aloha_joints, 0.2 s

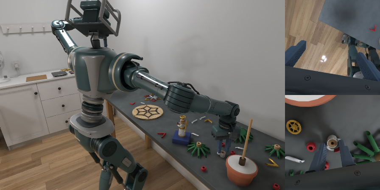R joints 99 105 -122 92 -93 67 -62, 257 -607 34, 0 0 -100, -77 63 0, 27. L joints 8 128 5 98 130 -97 9, 338 441 412, 0 0 -100, 0 -100 0, 110. Torso joints 403. Base. Camera -477 -837 594, 65 66 -37, 70 -71 -3
[0.141, 2.237, 0.080, 1.705, 2.262, -1.690, 0.156, 1.00, 1.731, 1.830, -2.123, 1.608, -1.630, 1.174, -1.085, 0.25, 0.403, 0.000, 0.000, 0.000]

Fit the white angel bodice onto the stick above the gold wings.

[0.140, 2.237, 0.081, 1.705, 2.263, -1.689, 0.156, 1.00, 1.728, 1.826, -2.130, 1.605, -1.628, 1.163, -1.085, 0.25, 0.403, 0.000, 0.000, 0.000]
